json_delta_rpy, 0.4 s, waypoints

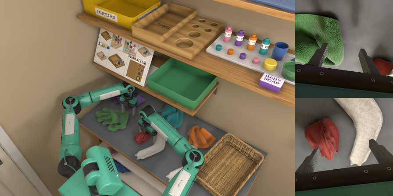R 548 138 80, -5 0 -100, -10 -99 1, 110. L 632 371 72, -20 -6 -98, 26 -97 1, 70. Base. Camera -156 -465 1362, 54 45 -71, 61 -79 -4

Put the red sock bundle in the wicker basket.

{"right": {"position": {"x": 4.2, "y": 52.6, "z": -11.8}, "rotation": {"roll": -0.1, "pitch": -3.0, "yaw": 3.1}}, "left": {"position": {"x": 0.1, "y": 0.2, "z": -0.2}}}
